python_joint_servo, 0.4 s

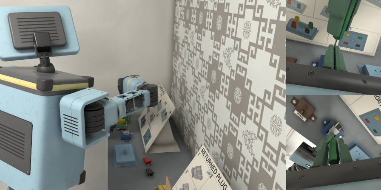R joints 100 11 -96 72 -90 84 -126, 524 -33 133, 0 -1 -100, 12 -99 1, 26. L joints 28 10 -34 95 -130 28 -33, 520 -29 75, 63 -75 -20, -77 -64 -1, 2. Torso joints 499. Base. Camera -632 -897 812, 79 51 -35, 55 -84 1
right.servo_j([1.748, 0.187, -1.679, 1.259, -1.568, 1.461, -2.193])
right.gripper.move(0.026)
left.servo_j([0.481, 0.178, -0.588, 1.661, -2.273, 0.493, -0.572])
left.gripper.move(0.002)
torso.move(0.499)
base.move(0.000, 0.000, 0.000)

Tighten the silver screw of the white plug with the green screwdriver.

right.servo_j([1.746, 0.189, -1.675, 1.263, -1.574, 1.462, -2.690])
right.gripper.move(0.000)
left.gripper.move(0.004)
